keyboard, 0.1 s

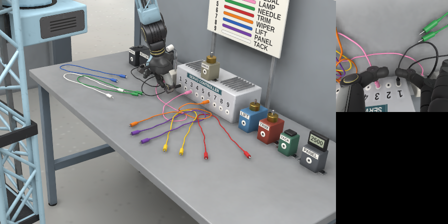R 24 811 1826, 20 96 20, -48 -8 87, 14, tips 0 -20 158, 30 125 157, 0 17 160, -30 118 163. Camera 866, 2 45 89, 100 -4 0

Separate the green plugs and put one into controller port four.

> a16 r6 w5 e5
